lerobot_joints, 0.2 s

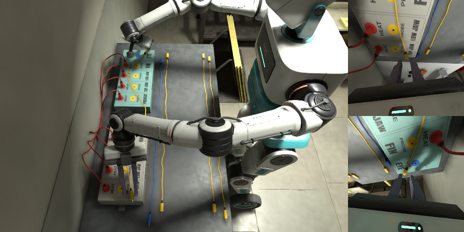R joints 95 10 -124 38 -89 96 -41, 601 -322 99, -12 -56 -82, 93 -35 10, 27. L joints 99 23 -125 55 -94 90 -47, 592 393 99, -6 58 -82, -98 -21 -8, 27. Torso joints 385. Base. Camera 441 661 971, 1 -55 -83, -100 -3 1
{"right_j1.pos": 94.6, "right_j2.pos": 9.5, "right_j3.pos": -123.8, "right_j4.pos": 38.5, "right_j5.pos": -88.6, "right_j6.pos": 95.6, "right_j7.pos": -41.3, "right_grip.pos": 21, "left_j1.pos": 98.9, "left_j2.pos": 23.0, "left_j3.pos": -124.8, "left_j4.pos": 54.8, "left_j5.pos": -94.0, "left_j6.pos": 89.9, "left_j7.pos": -46.6, "left_grip.pos": 21, "t1.pos": 385.5, "forward.pos": 0.0, "left.pos": 0.0, "turn_left.pos": 0.0}

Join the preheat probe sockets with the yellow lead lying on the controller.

{"right_j1.pos": 93.3, "right_j2.pos": 8.9, "right_j3.pos": -124.1, "right_j4.pos": 37.3, "right_j5.pos": -89.0, "right_j6.pos": 94.9, "right_j7.pos": -41.2, "right_grip.pos": 21, "left_j1.pos": 94.8, "left_j2.pos": 18.8, "left_j3.pos": -123.9, "left_j4.pos": 43.0, "left_j5.pos": -91.2, "left_j6.pos": 92.3, "left_j7.pos": -52.9, "left_grip.pos": 21, "t1.pos": 385.5, "forward.pos": 0.1, "left.pos": 0.0, "turn_left.pos": 0.0}
